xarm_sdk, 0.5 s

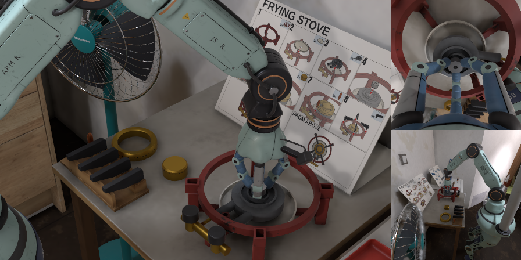R 491 -138 91, 0 0 -100, -100 7 0, 23, tips 0 -20 146, 16 9 146, -16 10 146. Base. Camera 4 -892 909, 34 72 -61, 90 -43 -1
arm.set_servo_cartesian([491.3, -138.1, 91.2, 179.8, 0.2, -93.8])
arm.set_gripper_position(135)
arm.move_thumb(0.0, -20.3, 145.7)
arm.move_index(16.2, 9.3, 145.7)
arm.move_middle(-16.0, 10.2, 146.1)
base.move(0.0, 0.0, 0.0)

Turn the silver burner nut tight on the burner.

arm.set_servo_cartesian([491.3, -138.2, 91.3, 179.8, 0.2, -95.0])
arm.set_gripper_position(179)
arm.move_thumb(0.0, -24.7, 146.2)
arm.move_index(19.8, 11.2, 146.1)
arm.move_middle(-19.8, 12.1, 146.7)
